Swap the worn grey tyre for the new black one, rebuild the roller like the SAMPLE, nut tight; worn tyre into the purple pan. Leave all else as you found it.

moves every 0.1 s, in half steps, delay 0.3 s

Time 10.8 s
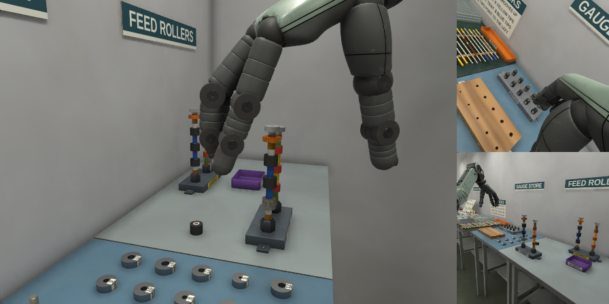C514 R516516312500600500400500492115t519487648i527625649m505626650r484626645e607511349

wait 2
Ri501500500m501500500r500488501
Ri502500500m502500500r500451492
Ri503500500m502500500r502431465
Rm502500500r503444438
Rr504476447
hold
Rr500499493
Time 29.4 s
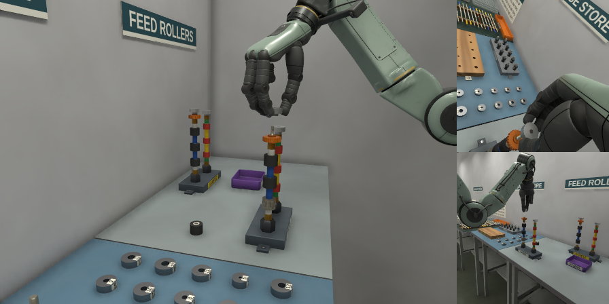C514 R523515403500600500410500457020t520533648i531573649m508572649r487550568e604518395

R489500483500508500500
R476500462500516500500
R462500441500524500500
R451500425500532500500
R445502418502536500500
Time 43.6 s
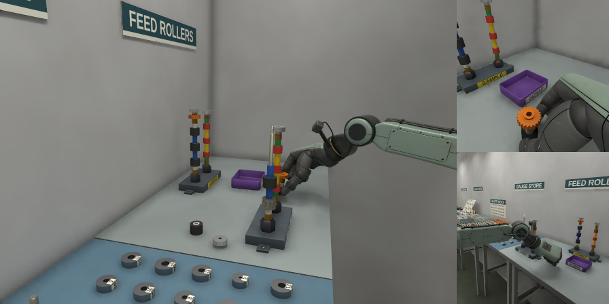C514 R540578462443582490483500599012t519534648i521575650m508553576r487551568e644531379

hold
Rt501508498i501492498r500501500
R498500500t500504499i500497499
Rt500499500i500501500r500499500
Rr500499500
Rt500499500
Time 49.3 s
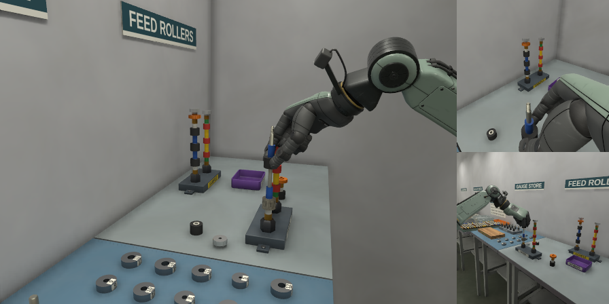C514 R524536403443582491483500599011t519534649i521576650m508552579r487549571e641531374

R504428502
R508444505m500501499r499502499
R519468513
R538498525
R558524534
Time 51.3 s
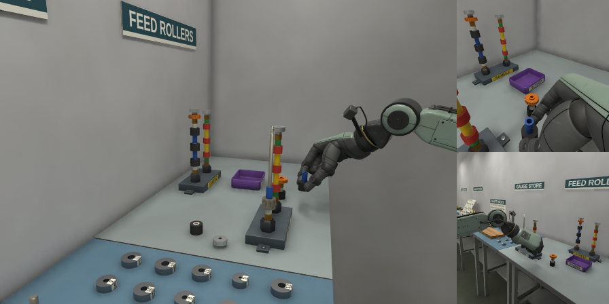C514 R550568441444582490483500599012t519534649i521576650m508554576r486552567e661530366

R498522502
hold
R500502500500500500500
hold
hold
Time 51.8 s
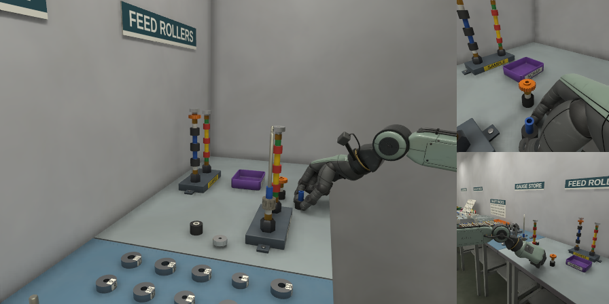C514 R550580445443582490483500599012t519534649i521576650m508554576r486552567e658531367

R498500500t500506499i501495499
Rt500501500i500499500
Rt500499500i500501500
R500500500
Rt500499500i500501500
Rt500499500i500501500
Rt500495500i499505500
R502496500t500494500i499507500m500499506r500498505
R518486503t500496500i499506500m500498509r501496508
R536474504m500498509r501497508
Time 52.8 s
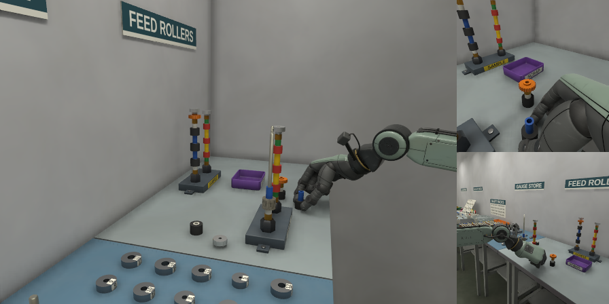C514 R550580445443582490483500599016t519531649i521578650m508554576r486552567e658531367

R544460503m500498505r500499506
R542446501500500498500m500500503r500500504
R530428496500500496500m500500503r500500503
R519416487500500494500
R506420476501500492500m499501502
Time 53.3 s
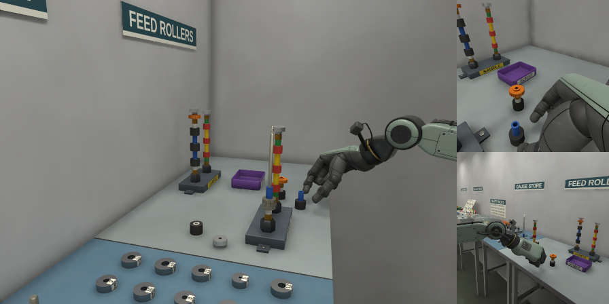C514 R559571446444582490483500599023t519526649i520586650m508551586r486548578e662530362

R490432463501500492500
R469458448501500492500
R452482437501498492500
R442500432500498494500
R438508430500500494500
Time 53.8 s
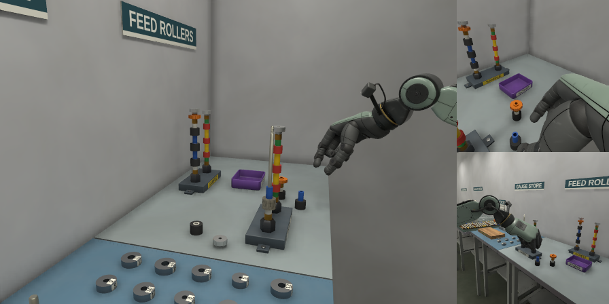C514 R561553439449585492484500599024t519526649i520586650m508552589r487548579e664530363

R437512428500500494500
R437512426500498494500
R437512426500498494500
R436510430498498494500
R435508446498498494500
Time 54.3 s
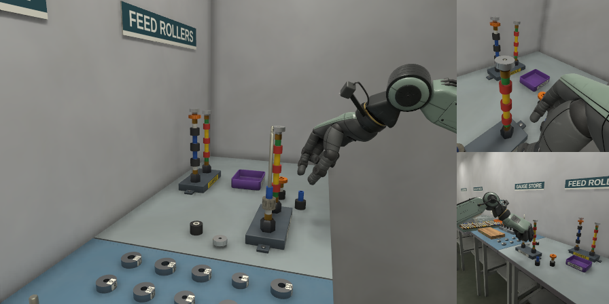C514 R545554420454589493484499599024t519526649i520586650m508552589r487548579e660531371

R434504464
R443502480
R458500491
R478498497
hold
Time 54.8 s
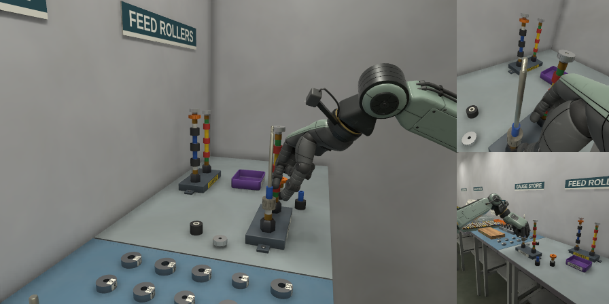C514 R527557404458591493483500599024t519526649i520586650m508552589r487548579e644531374

hold
hold
Rt500502500i500498500
Rt500505500i500495500
Rt500505500i500494500
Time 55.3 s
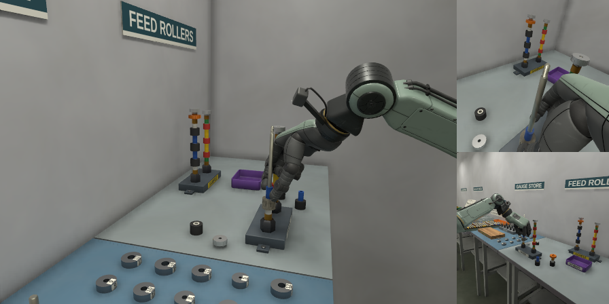C514 R523557404458591493483500599024t519526649i520586650m508552589r487548579e639531374

Rt500505500i500494500
Rt500504500i501494500
Rt500504500i501494500
Rt500504500i501494500
Rt500504500i500494500
Rt500505500i500494500
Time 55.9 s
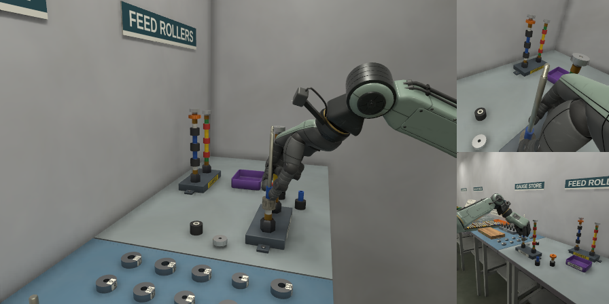C514 R523557404458591493483500599013t519533649i520579650m508552589r487548579e639531374

Rt500505500i501494500
Rt500505500i501494500
Rt500502499i500497499
Rt501505498i501494497m500500499r500500499
Rt501509497i501491496m501500496r500500496
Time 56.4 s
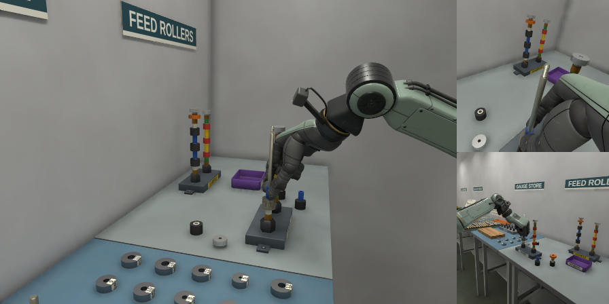C514 R523556404458591493483500599002t520540649i522569651m508552589r487548579e639531374

Rt501511497i502490497
R500484500t501510497m500500496r500500496
R500464500m500500496r500500497
R500444500m500500496r500500497
R500426500m500500496r500501497
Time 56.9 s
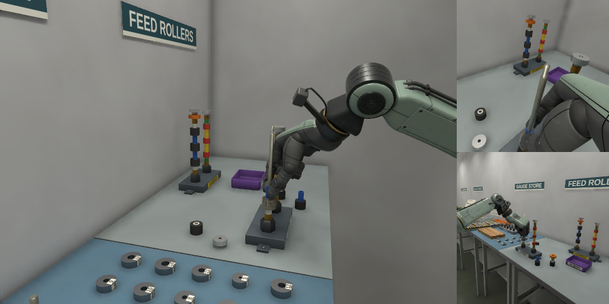C514 R523557404458591493483500599000t519541648i522568650m508552586r487548576e639531374

R498418500
R498416500t502509498m500500496r500501497
R500416500
R500416500m500501497r500501497
R498422500
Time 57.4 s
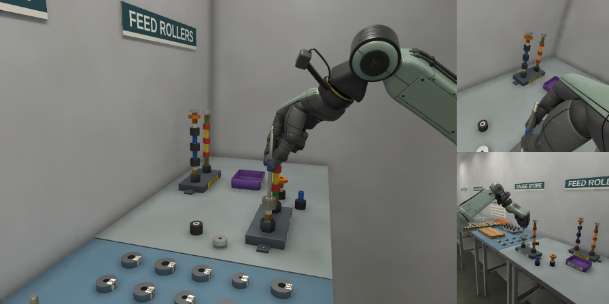C514 R523540404458590493483500599000t519541648i522568650m508552580r487549571e633530375

R496430502
R488454503500504500500m500501499r500501499
R476482502500506500500
R458516505500510498500
R441540508500514500500
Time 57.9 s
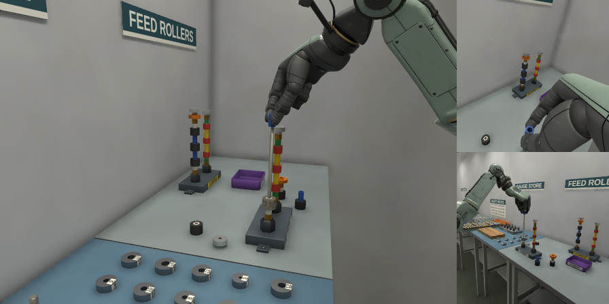C514 R523518404458590493483500599001t519541649i522568650m508553576r487550568e619526375

R429554509500518500500
R423560511500520500500
R421562511502520502500
R423564509502520502500
R433570508500520502500
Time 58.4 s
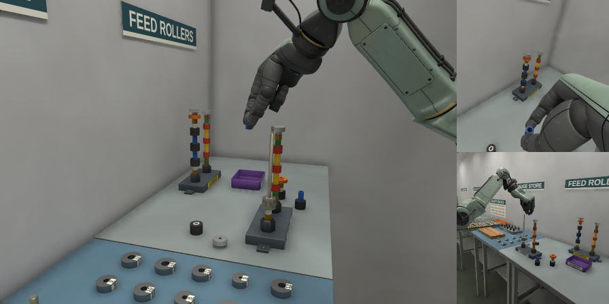C514 R510523405458591497494500600001t519541649i522568650m508554575r487551567e610523375

R443576508500520502500t503510497
R462586506500522500500
R478596501500522500500
R496598500500520502500
R508596497500520502500
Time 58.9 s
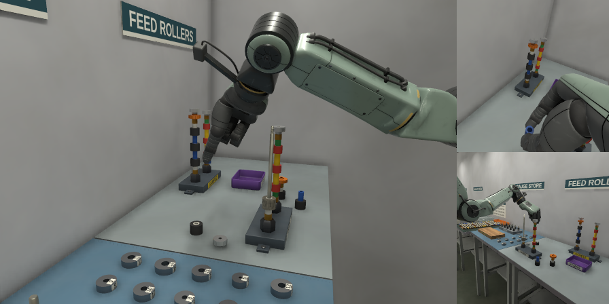C514 R490542408458591506514500599001t520541648i522568650m508554575r487551567e597516374

R514580497500516500500
R510556497500510500500
R506532498500506500500
hold
hold
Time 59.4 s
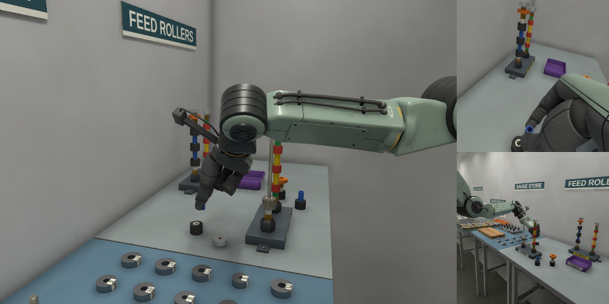C514 R490569408460591514533500594001t520541648i522568650m508554575r487551567e591513372

R488502503
R478506507
R480510507
R488514503
R494512502
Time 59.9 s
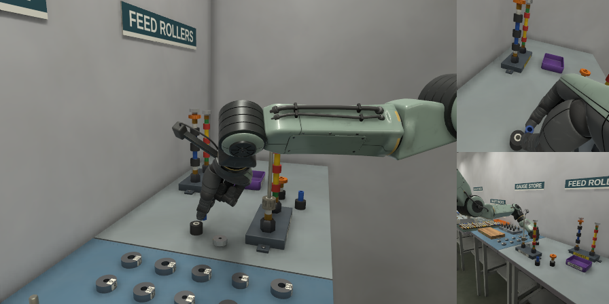C514 R489571408461591515535500594001t520541648i522568650m508554575r487551567e590512372

R498508500
hold
hold
hold
Rt501505499i500495498
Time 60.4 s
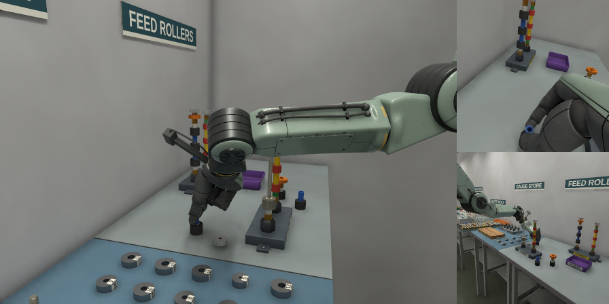C514 R486574409461591515535500594001t520541648i522568650m508554575r487551567e586508372

R500500500t499500500i500500501
Rt500499500i500501500
hold
Rt500499500i500501499
hold
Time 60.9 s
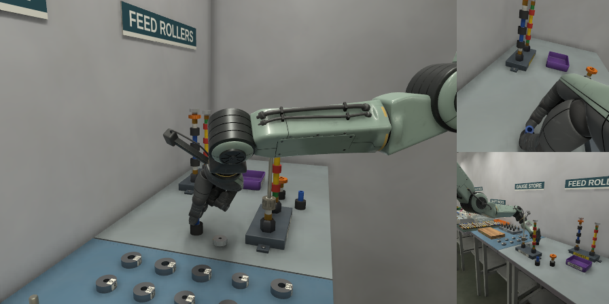C514 R486574409461591515535500594002t520540649i522569651m508554575r487551567e586508372

Rt500495500i499505500m500500501r500500501
R504496498t500492500i499510500m500500502r500498506
R518484493t499490500i498512500m500498508r500497508
R531468488t499490500i498511500m500496508r500498508
R527456492500496500500t500494500m500499508r500499506
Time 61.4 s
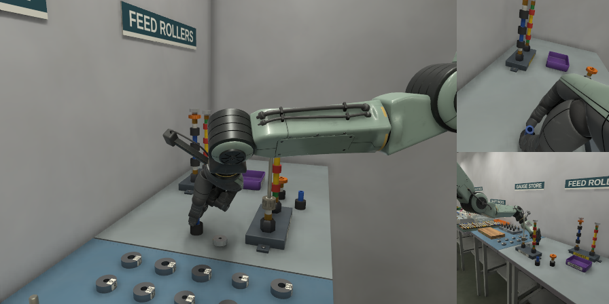C514 R486574409461591515535500594009t520536649i522573650m508554576r487551568e586509372

R514444499500490500500t500498500m500501505r500500504
R493426508500484498500m500502504
R481412515500478498500m500500503r500500501
R489404513500476498500r500500501
R507404509500474498500
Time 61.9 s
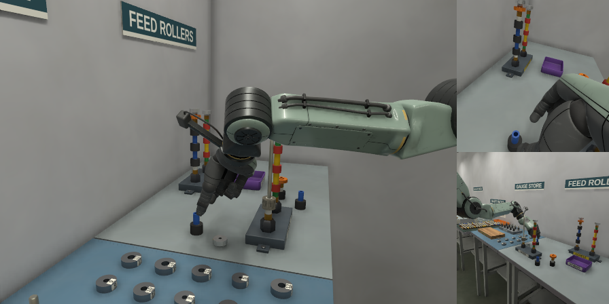C514 R491565407460591513531500595024t519526649i520586650m508552586r487548578e594515372

R532412500500476502500
R551424491500480504500
R563432486500484504500
R571434485500484504500
R577438483500482504500
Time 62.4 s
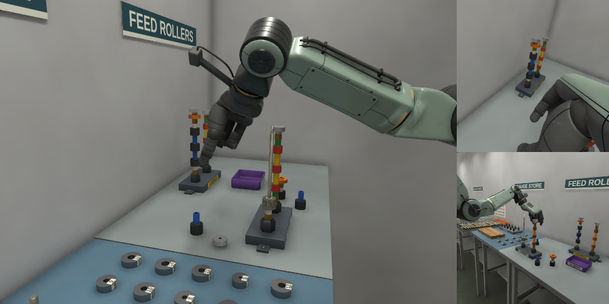C514 R492539409459591504509500600024t519526649i520586650m508552589r487548580e598517375

R581444485500482504500
R587468490498484506500
R591498494497488510500
R584528499499492512500
R574552505499494512500
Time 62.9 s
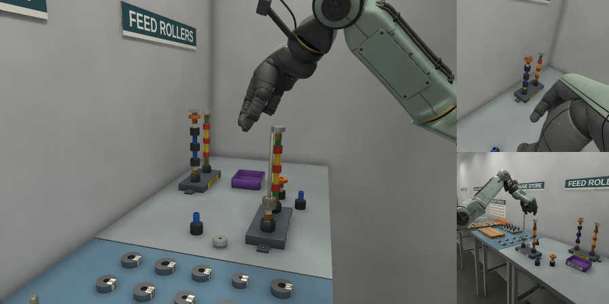C514 R512521405455589496492500600024t519526649i520586650m508552589r487548580e613524375

R560572506497496510500
R546588505497498510500
R528596504499500508500
R508600501
R492600497
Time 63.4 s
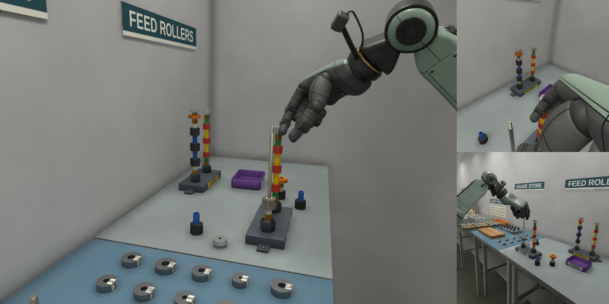C514 R533530405447584491484500599024t519526649i520586650m508552589r487548580e644531374

R484596497
R474574494
R460542493
R452518493
R454506493
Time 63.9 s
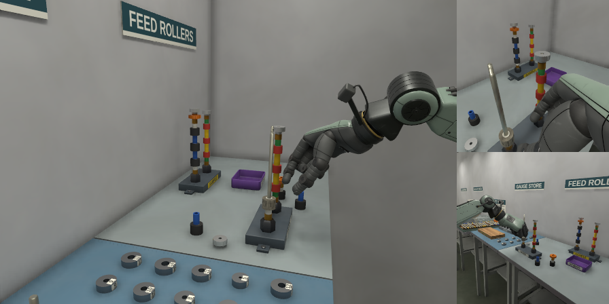C514 R534559405444582490483500599024t519526649i520586650m508552589r487548580e658531373

R468500494
hold
hold
hold
hold
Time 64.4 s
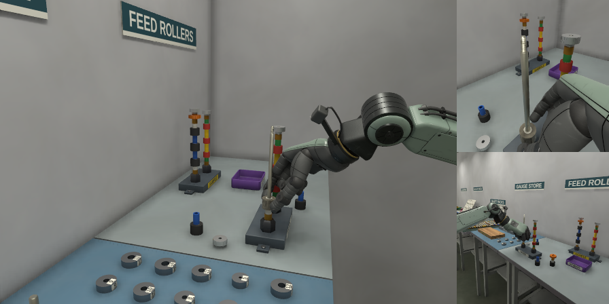C514 R524563404444582491483500599024t519526649i520586650m508552589r487548580e649531374

Rt500504500i501495500
Rt500505500i501493500
Rt500505500i501493500
Rt500504500i500493500
Rt500504500i500493500
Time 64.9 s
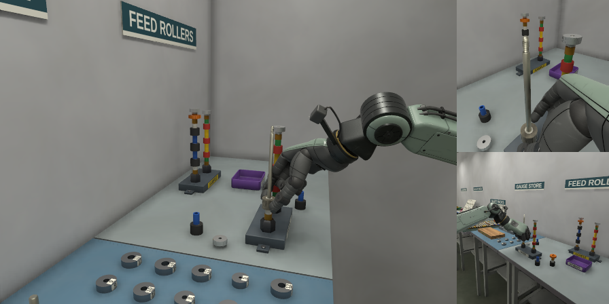C514 R524563403444582491483500599021t519528649i520583651m508552589r487548580e649531374

Rt500504500i501493500
Rt500503499i501496498
Rt500507498i501493497m500500498r500500498
Rt501511497i501489496m500500496r500500496
hold
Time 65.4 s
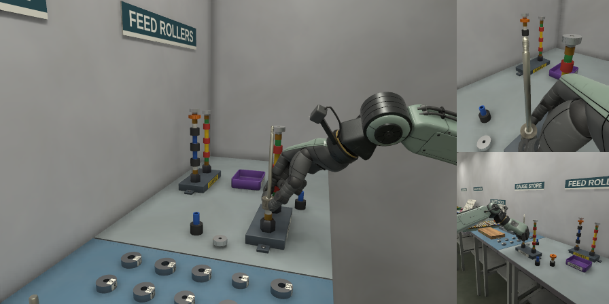C514 R524562404444582491484500599013t519532649i521576651m508552589r487548580e649531374

R500488500m500500496r500500496
R500468500m500500496r500500497
R500442500m500500496r500500497
R498418500m500500496r500501497
R498406500
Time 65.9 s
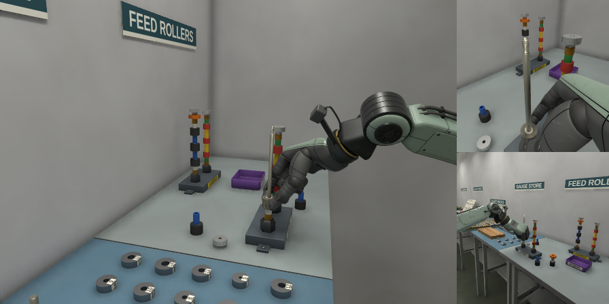C514 R524561404444582491484500599011t519533648i521575650m508552584r487548575e649531374

R500404500m500500496r500501497
R500402500
R500402500m500501497r500501497
R498406502
R498416504
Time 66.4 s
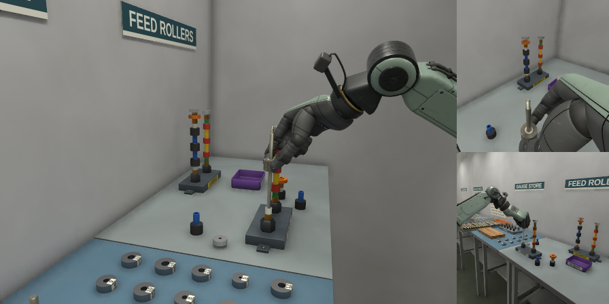C514 R524537404444582491484500599011t519533648i521575650m509552578r487550570e640531374

R497440512500502500500m500501500r500501499
R494470528500504498500
R489500551500508498500
R483522575498514496500
R480534589498518496500
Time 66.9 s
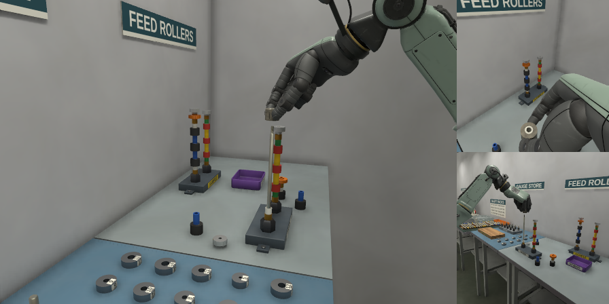C514 R524516405444582491484500599012t519533648i521575650m509554576r487551567e628529375

R480540595500518496500
R484544595500518496500
R490546594500518496500
R494550592500520494500
R496556590502520494500
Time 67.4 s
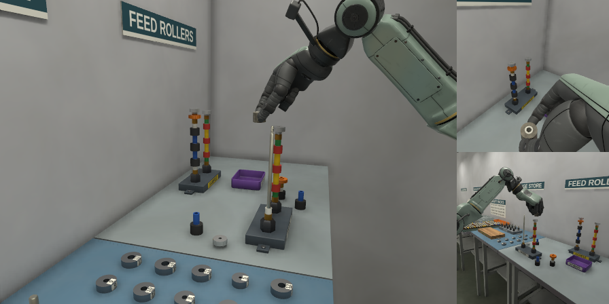C514 R519522425446584497497502600012t519533648i521575650m509554576r487551567e622527381

R500560588502518496500
R507564585500518496500
R507564583500520496500
R507564583500520494500
R507566583500518494500
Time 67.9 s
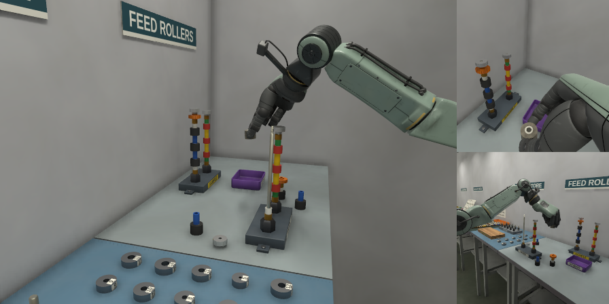C514 R517537451451587505514502599012t519533648i521575650m509554576r487551567e617525388

R507566583502518496500
R509566583502518496500
R509564581500518494500
R506556569500516496500
R505542552500512498500
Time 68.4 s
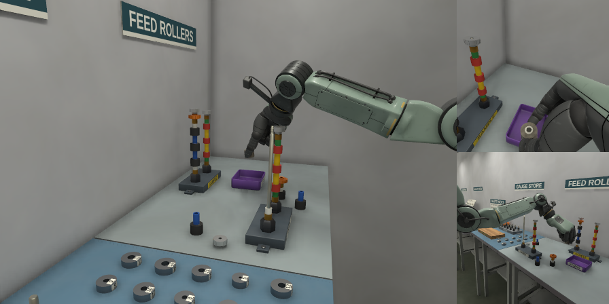C514 R518555475456589513531501595012t519533648i521575650m509554576r487551567e611521396

R504524532502508498500t502510498
R501508512
hold
R500500498500500500500
hold
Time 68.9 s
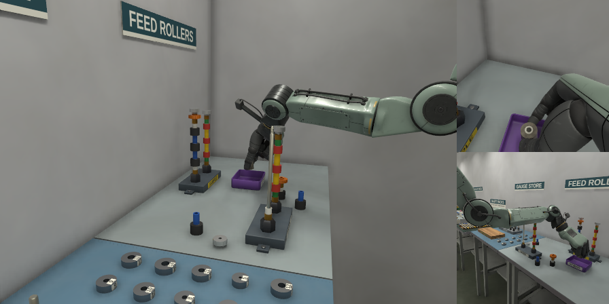C514 R520568492461591518542500591012t519533648i521575650m509554576r487551567e604515405

R500508498
R500522496
R500536494
R500542496
R500538498
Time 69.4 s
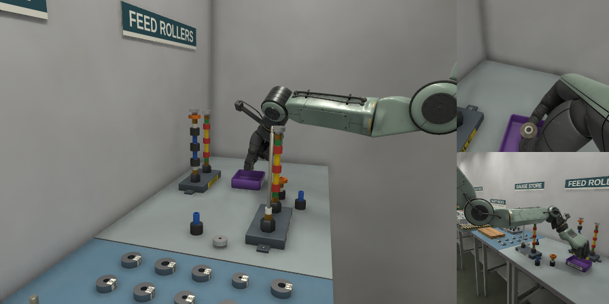C514 R520569492462591518543500590012t520533648i521575650m509554576r487551567e604515405

R500526500
R500514500
hold
hold
hold
